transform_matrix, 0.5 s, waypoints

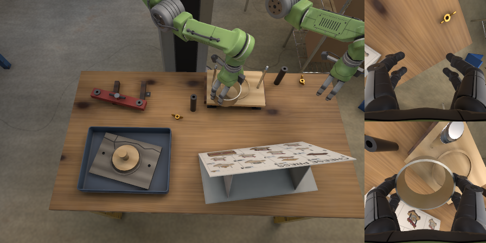R 438 37 946, 0 0 -100, -54 84 0, 100, tips 19 -58 148, 18 58 148, -18 56 148, -18 -56 148. L 526 420 958, 3 3 -100, -60 80 0, 85, tips 18 50 146, 18 -50 147, -18 -50 147, -18 50 147. Base. Camera 911 -240 1790, -41 8 -91, 24 97 -2
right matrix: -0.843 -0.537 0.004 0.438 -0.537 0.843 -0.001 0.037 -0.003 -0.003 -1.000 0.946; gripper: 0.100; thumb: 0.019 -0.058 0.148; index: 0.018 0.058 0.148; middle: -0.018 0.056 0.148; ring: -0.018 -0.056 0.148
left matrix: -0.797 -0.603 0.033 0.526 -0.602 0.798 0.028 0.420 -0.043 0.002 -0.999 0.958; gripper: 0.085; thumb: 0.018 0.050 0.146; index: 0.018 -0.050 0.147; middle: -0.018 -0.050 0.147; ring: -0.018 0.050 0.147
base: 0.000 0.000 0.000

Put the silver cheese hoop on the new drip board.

right matrix: -0.837 -0.548 0.004 0.391 -0.548 0.837 0.006 0.103 -0.006 0.003 -1.000 0.928; gripper: 0.086; thumb: 0.018 -0.047 0.149; index: 0.019 0.043 0.149; middle: -0.017 0.041 0.149; ring: -0.017 -0.042 0.149
left matrix: -0.800 -0.599 0.046 0.526 -0.598 0.801 0.028 0.420 -0.054 -0.005 -0.999 0.959; gripper: 0.084; thumb: 0.018 0.051 0.147
